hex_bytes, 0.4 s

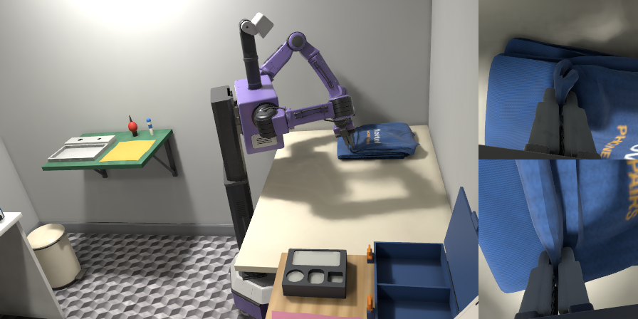R 381 1002 1929, 25 97 -5, 94 -26 -22, 9. L 425 1001 2123, 24 97 -6, 94 -25 -22, 8. Base. Camera 1068, -8 45 89, 99 17 0

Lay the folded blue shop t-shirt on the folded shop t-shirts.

8057D07E57817E17FCF1F8017D87FD7D680D7E6F4F800800800
